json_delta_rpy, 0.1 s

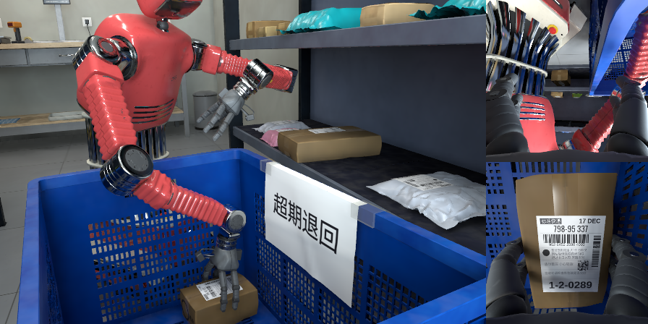R 486 -202 93, -13 -15 -98, -81 59 1, 122, tips 18 -68 148, 18 70 147, -18 72 145, -18 -69 147. L 367 -28 544, -57 -46 -68, 63 -77 -1, 126, tips 18 82 142, 18 -82 142, -18 -82 142, -18 82 142. Camera 1031 -1088 785, -44 86 -27, 90 44 -3

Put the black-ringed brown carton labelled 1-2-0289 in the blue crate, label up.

{"right": {"position": {"x": 1.3, "y": 1.2, "z": -1.9}, "rotation": {"roll": -0.8, "pitch": 0.1, "yaw": 0.0}, "grip": 0.85}, "left": {"position": {"x": -6.5, "y": 9.5, "z": 2.9}, "rotation": {"roll": -0.8, "pitch": 0.2, "yaw": 0.1}}}
